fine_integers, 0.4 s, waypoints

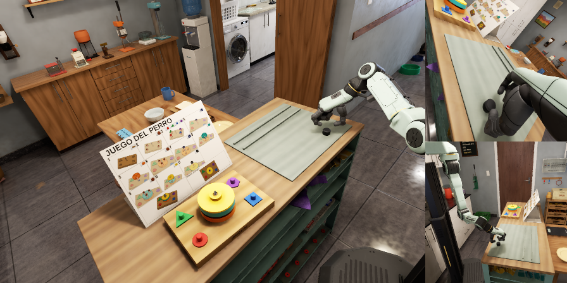R 381 -321 949, 1 1 -100, 97 23 1, 27, tips 22 24 128, 22 89 130, 8 52 89, -13 49 80. Base. Camera 388 665 1590, 42 -69 -59, -89 -43 -13
38129,-32059,94877,-19430,-24671,-183,2711,2234,2427,12832,2204,8877,13021,810,5219,8931,-1341,4867,7985,0,0,0

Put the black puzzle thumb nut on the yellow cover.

37773,-32721,94413,-19435,-24663,-3,2687,2238,2415,12831,2202,8919,13018,811,5219,8942,-1340,4866,7995,-2,6,0
